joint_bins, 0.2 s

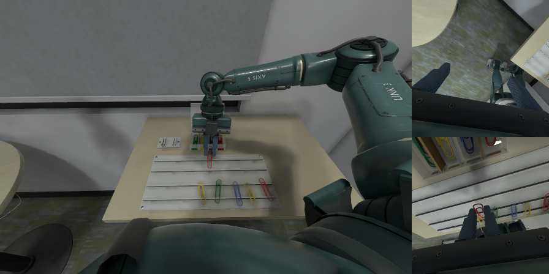R joints 104 44 -112 104 -61 79 -103, 391 -162 74, -32 17 -93, -43 -90 -2, 15. L joints -8 137 20 84 136 -101 11, 389 395 374, 0 0 -100, 0 -100 0, 110. Torso joints 373. Base. Head -22 44. Camera 105 -31 443, 67 -27 -69, -38 -93 0

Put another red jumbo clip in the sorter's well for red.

140 138 120 128 109 127 118 29 128 128 128 129 128 129 128 255 129 128 128 128 128 128
